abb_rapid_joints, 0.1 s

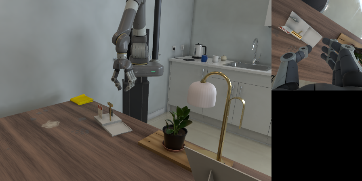R joints 15 12 -11 129 -2 47 -107, 430 -151 268, 3 6 -100, 47 88 7, 32, tips 0 -28 176, 30 26 178, 0 27 178, -30 26 178. Torso joints 813. Base. Camera 1633 -266 616, -94 15 -29, 15 99 3
MoveAbsJ [14.5,11.7,-11.2,128.6,-2.3,46.6,-107.0], vmax, fine, tool0;
g_MoveTo 31.8;
Set_thumb [0.0,-28.4,175.6];
Set_index [30.3,26.2,178.3];
Set_middle [0.0,26.6,178.2];
Set_ring [-30.3,26.3,178.0];
Set_torso [813.1];
Set_base [0.0,0.0,0.0];

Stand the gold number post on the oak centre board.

MoveAbsJ [14.4,11.8,-11.2,128.5,-2.4,46.6,-106.7], vmax, fine, tool0;
g_MoveTo 32.0;
Set_thumb [0.0,-28.9,175.8];
Set_index [30.3,26.6,178.6];
Set_middle [0.0,26.5,178.7];
Set_ring [-30.3,26.9,177.6];
Set_base [-28.6,1.1,-5.0];
